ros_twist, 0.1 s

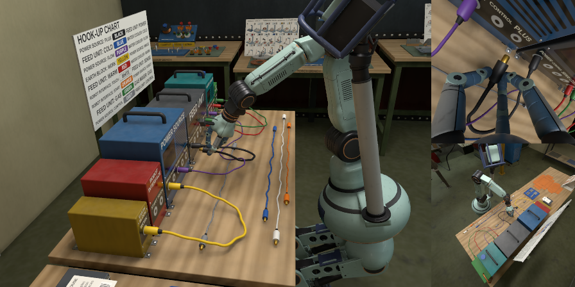R 461 91 108, 49 -11 -87, 4 -99 15, 10, tips 0 -30 146, 4 1 148, -5 1 148. Base. Camera 200 1225 719, 19 -87 -46, -98 -18 -5

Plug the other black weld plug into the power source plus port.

twist: {linear: {x: 0.083, y: -0.018, z: -0.081}, angular: {x: -0.01, y: 0.01, z: -0.06}}
gripper: {position: 0.034}
thumb: {thumb_x: 0.000, thumb_y: 0.000, thumb_z: 0.000}
index: {index_x: 0.000, index_y: 0.000, index_z: 0.000}
middle: {middle_x: 0.000, middle_y: 0.000, middle_z: 0.000}
cmd_vel: {linear: {x: 0.000, y: 0.000}, angular: {z: 0.00}}
